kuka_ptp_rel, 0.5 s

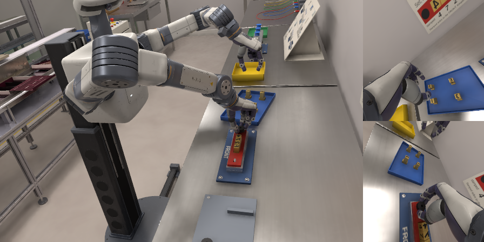R joints 127 33 -138 111 106 -21 7, 523 -84 57, 2 -1 -100, 56 83 0, 20, tips 14 28 124, 24 63 125, 7 64 125, -10 43 56, -22 42 51. L joints 100 50 -83 116 68 -85 65, 541 177 161, 0 0 -100, -100 1 0, 22, tips 15 -21 124, 15 -73 125, 6 -43 74, -10 -40 66, -21 -39 60. Torso joints 652. Base. Camera 639 -942 612, -30 81 -51, 95 27 -14

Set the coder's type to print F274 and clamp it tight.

R: PTP_REL {A1 1.87, A2 -2.76, A3 -0.32, A4 5.92, A5 -36.94, A6 -7.99, A7 56.25}
R: GRIP(5.0)
R: SET_thumb({thumb_x 1.5, thumb_y 0.5, thumb_z -0.1})
L: PTP_REL {A1 -0.08, A2 -0.08, A3 -0.09, A4 0.15, A5 -0.18, A6 -0.01, A7 0.22}
L: GRIP(21.7)
SET_torso({t1 1.5})
